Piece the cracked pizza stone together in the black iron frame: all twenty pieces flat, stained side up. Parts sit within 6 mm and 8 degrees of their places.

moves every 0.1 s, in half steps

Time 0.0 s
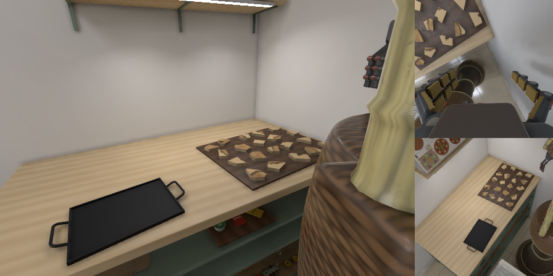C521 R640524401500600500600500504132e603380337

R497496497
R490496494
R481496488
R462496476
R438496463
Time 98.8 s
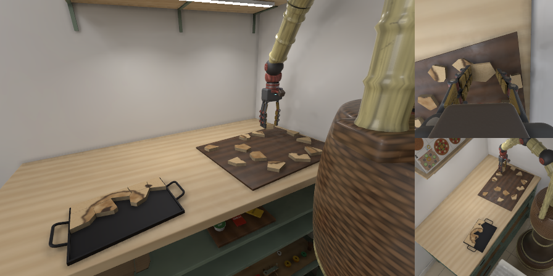C521 R577578496501600502596499529063e586435421

R413494409498504500500
R415496409498504500500
R417496408499506502500
R417496408499506502500
R415496409498504500500
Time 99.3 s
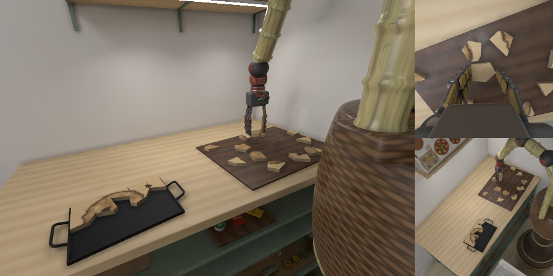C521 R555578474500600502597499525063e571424411

R415496409498504500500
R415498409498506500500
R415496409499506502500
R417496408499504502500
R416496411499504502500
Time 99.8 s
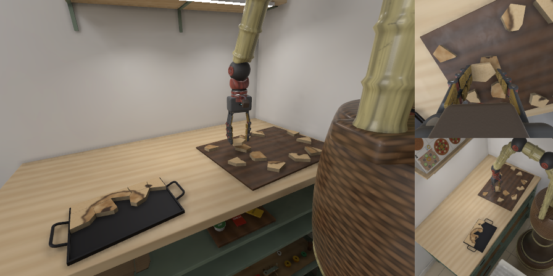C521 R529578447500600501598499520063e555418400

R415496409498504500500
R415496409498506500500
R415496409499506502500
R415496409499504502500
R416496411499504502500
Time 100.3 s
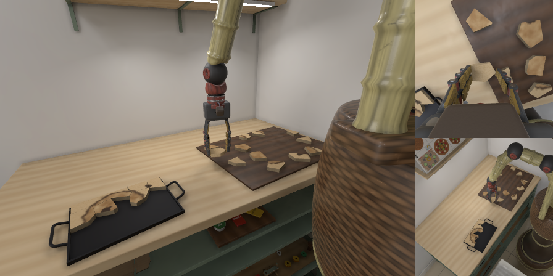C521 R507578425500600501599499515063e539416386

R416496411499506502500
R415496409499506502500
R413496409499504502500
R414496411498504500500
R418496414498506500500
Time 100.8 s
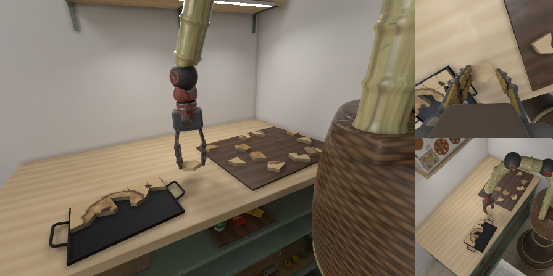C521 R481578398501600501599499510063e524416370

R421496418499506502500
R429496426499504502500
R438496436500504502500
R448502444500504502500
R456506453499506502500
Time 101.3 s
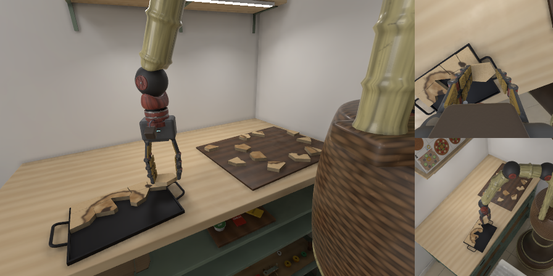C521 R464579380500600501600500506063e514419357

R468510466
R480514478
R491514488
R499508494
R501502498
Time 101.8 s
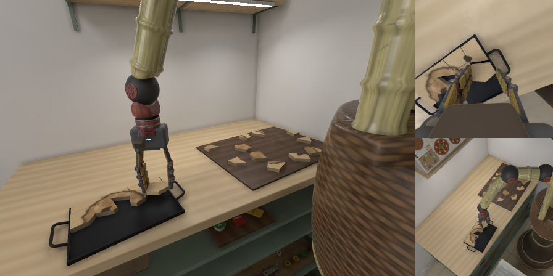C521 R459583376499600500600501504063e510423354

hold
hold
R501500498
R499504496500502500500
R499506496
R500506498
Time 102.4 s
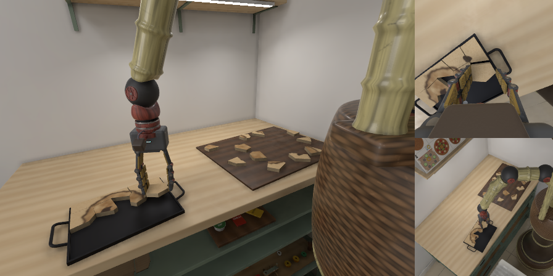C521 R459585376500600500600500503063e509425354

R500504502
R499504502
R499502502
R502502500
hold
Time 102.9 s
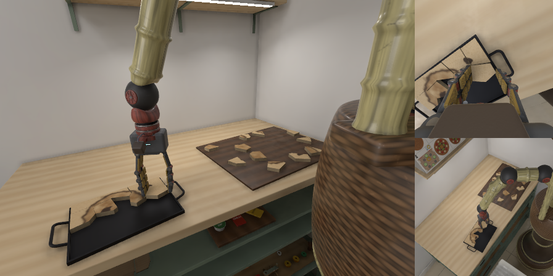C521 R458586377500600500600500503063e508426355

hold
R501498498500500500510
R501498498500500500506
hold
hold
hold
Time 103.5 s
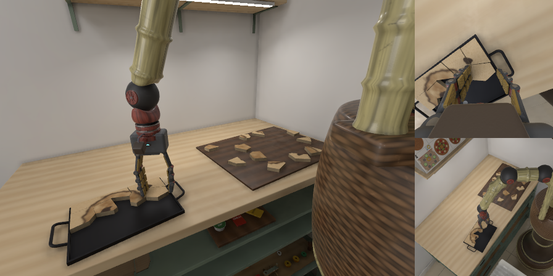C521 R458587377499600500600501503068e508427355

hold
R504490499
R504478499
R514466509500502500500
R533460527500510500500
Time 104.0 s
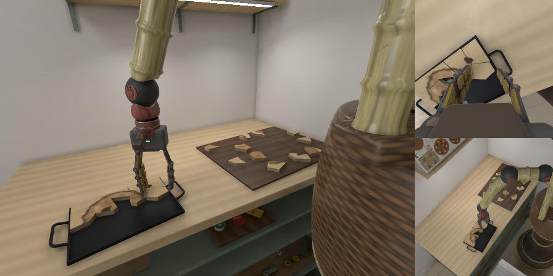C521 R459583377499600500600501503069e510423355

R557466550500520500508
R576478571500532500500
R589488582500538498500
R592494585500540498500
R591496583501542498500
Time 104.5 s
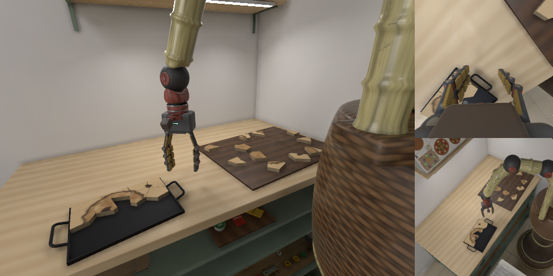C521 R479578397499600500597501474077e522417368

R591496583501542498500
R593496583501540498500
R593498583502540500500
R594496585502540500500
R594496585501542498500
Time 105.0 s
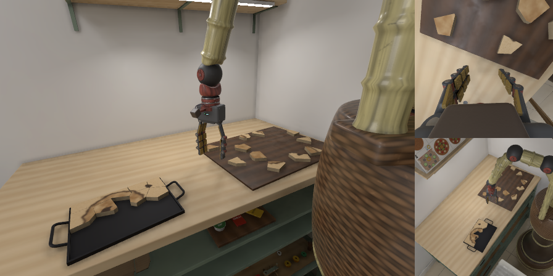C521 R502578418499600500582501442077e537416384

R589496584501542498500
R584498579501540498500
R578496572501540498500
R573496565502542500500
R563498557502542500500
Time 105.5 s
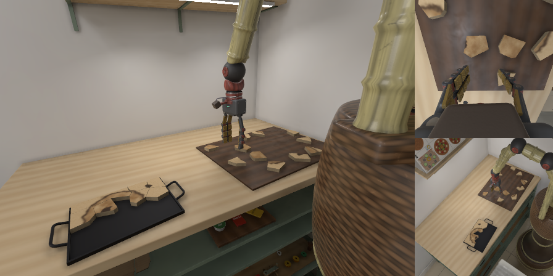C521 R524578439500600500553500415077e552417396

R552502547501540498500
R542506538501534498500
R532508530502524500500
R521510518502514500500
R510510506
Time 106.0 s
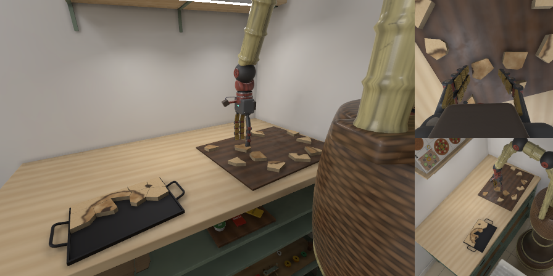C521 R537581451500600500525500403077e558421402

R504506501
hold
hold
R501496498
hold
R501502498
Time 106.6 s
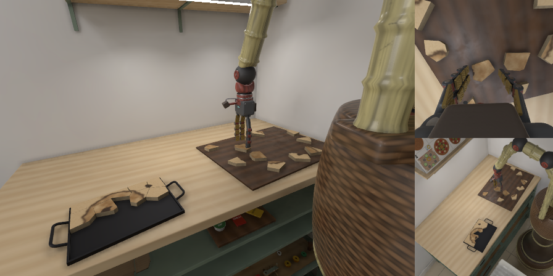C521 R537582451500600501524501403077e558421402

R501510498
R502516500
R502518500
R501514498500500500482
R501506498
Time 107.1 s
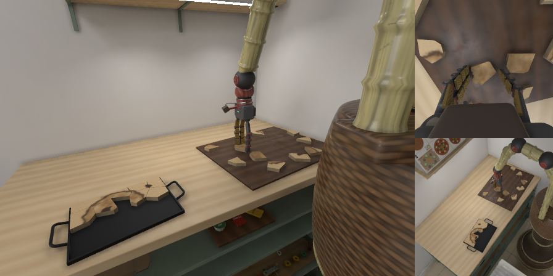C521 R537587451500600500524500403077e557425404

hold
hold
hold
hold
R501486498
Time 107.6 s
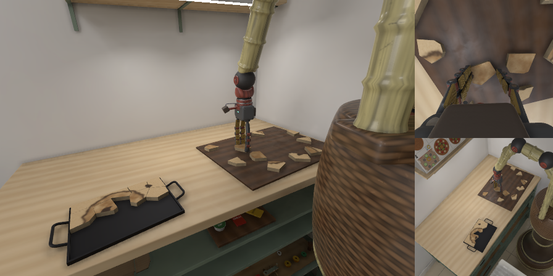C521 R537587451500600500524500403065e557426404

R499472496
R483460481
R464456461
R440466436
R421480418
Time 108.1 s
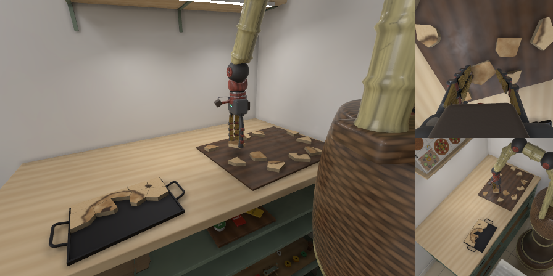C521 R526578441501600501524501403065e553418397

R414492411
R414496411
R414496411
R414494411
R413496409
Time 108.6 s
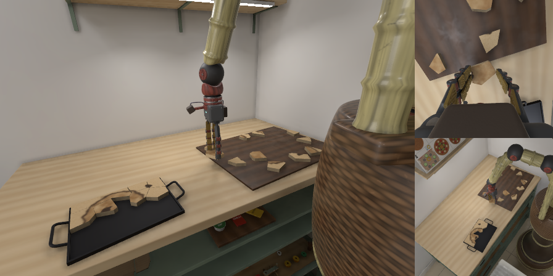C521 R504578420501600501524501403065e537415383

R413496409
R413498409
R411496410
R411498410499502502500
R412496412
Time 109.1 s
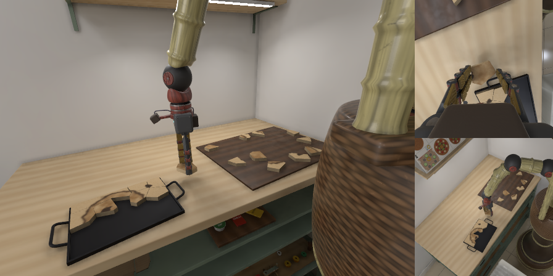C521 R478578393501600501524501403065e522417366

R412496412
R411496410
R411496410
R414496411
R416496415
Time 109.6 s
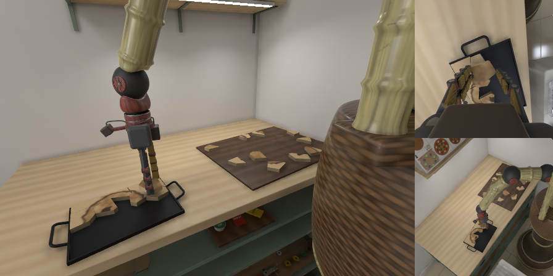C521 R453578369501600501524501403065e510421350

R420496420
R429496426
R438498434
R446502445
R457504455
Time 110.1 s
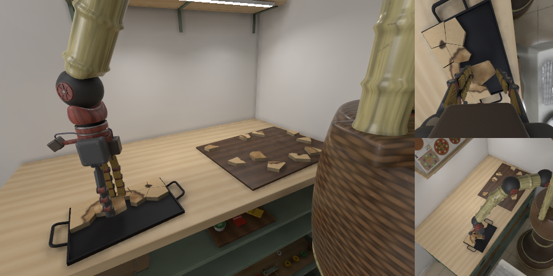C521 R435579352500600501524501403065e502428338

R468510466
R478514476
R491514486
R497508495
hold
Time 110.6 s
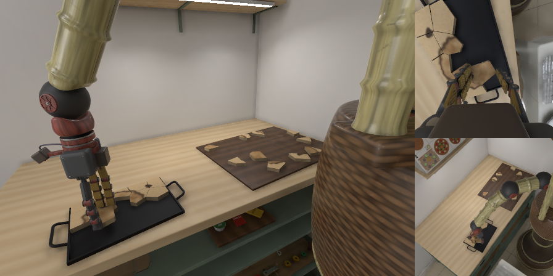C521 R431583348500600501524501403065e498433335

R504498499
hold
hold
R502500500
R500502500500498502500
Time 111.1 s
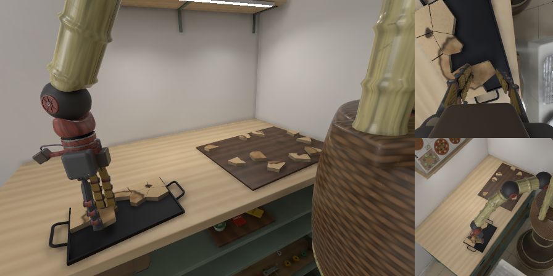C521 R431584348500600501524501403065e498433335

R502506500
R502506500
R500506500500500500500
R496502501
R498502500
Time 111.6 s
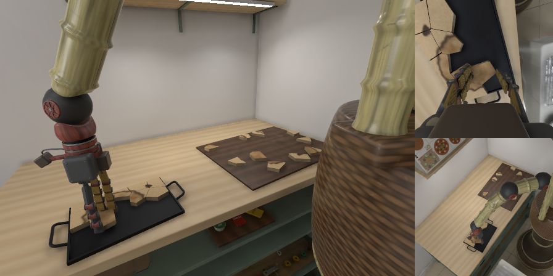C521 R430586348499600500524501403065e498435335

R500502500
hold
hold
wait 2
R502498500500500500510
R502498500500500500505e488506501
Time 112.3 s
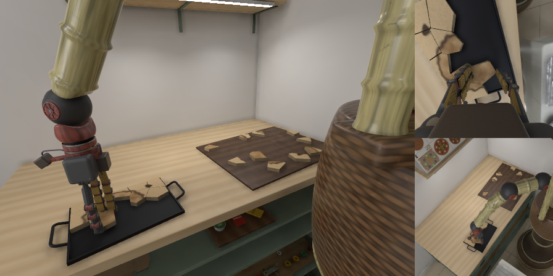C521 R430587349499600501524501403065e497436335

hold
hold
hold
R503496497
R503490497
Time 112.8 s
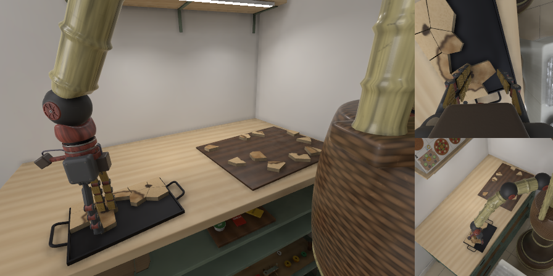C521 R430587349499600501524501403071e497436336

R503478497
R511466512500502500500
R527458535500504500500
R546462565500510500485
R562476590500516500500
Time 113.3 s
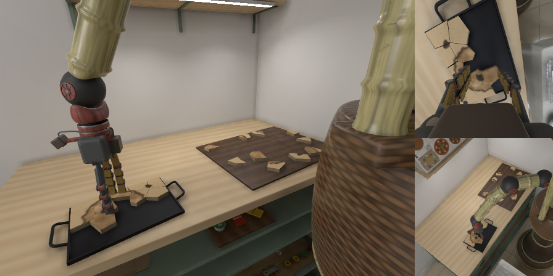C521 R435579356499600501521501402071e501428340

R571488603500518500500
R574494606500520498500
R574494606501520498500
R574496604501520498500
R574496604502520500500
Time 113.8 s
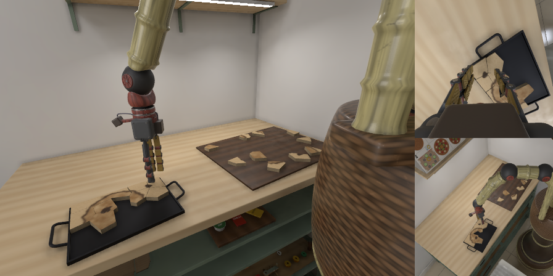C521 R456578388500600500500500400056e511423358

R574496606502518500500
R574496606502518500500
R574498606501520498500
R574498606501520498500
R574496606502520500500
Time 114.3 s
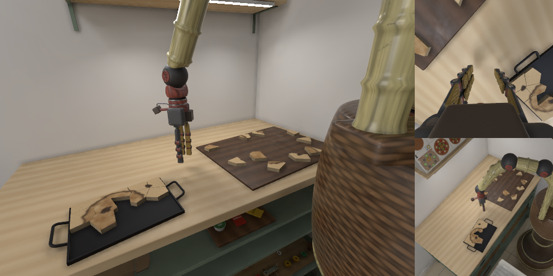C521 R476578418500600500482500402056e523423377

R572496604502520500500
R569496601502520500500
R563496592502520500500
R556496581502520500500
R549498569501518498500
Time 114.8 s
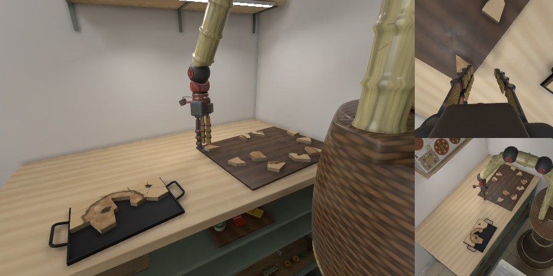C521 R492578442499600500465499406056e534425392

R542500558501518498500
R533504546502516500500
R527506537502512500500
R518508523502508500500
R510510508
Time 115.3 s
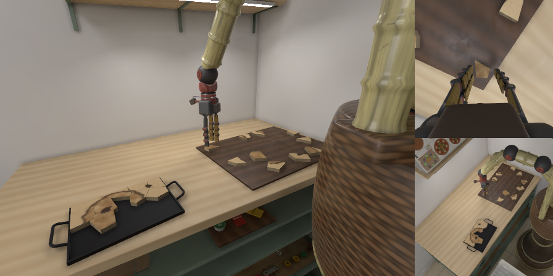C521 R501581454500600500453500412056e539430398

R502506500
R501500498
hold
hold
R502504500
